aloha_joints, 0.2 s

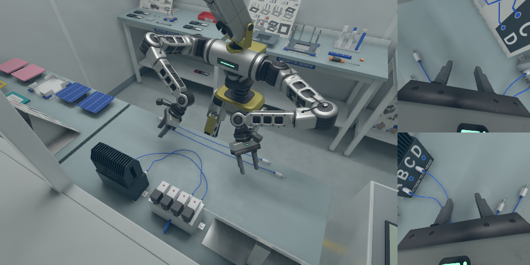R joints 112 11 -124 102 -104 82 134, 486 -109 96, 45 -41 -79, -68 -73 -1, 51. L joints 95 59 -107 125 -126 101 126, 420 326 96, 33 53 -78, 85 -52 1, 52. Torso joints 404. Base. Camera 939 490 848, -53 -43 -73, -62 78 -1
[1.664, 1.022, -1.862, 2.184, -2.207, 1.767, 2.192, 0.47, 1.948, 0.201, -2.156, 1.788, -1.819, 1.435, 2.330, 0.47, 0.404, 0.000, 0.000, 0.000]

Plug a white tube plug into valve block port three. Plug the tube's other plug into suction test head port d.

[1.634, 1.114, -1.870, 2.240, -2.189, 1.832, 2.310, 0.47, 1.937, 0.214, -2.158, 1.837, -1.748, 1.504, 2.490, 0.49, 0.409, 0.000, 0.000, 0.000]
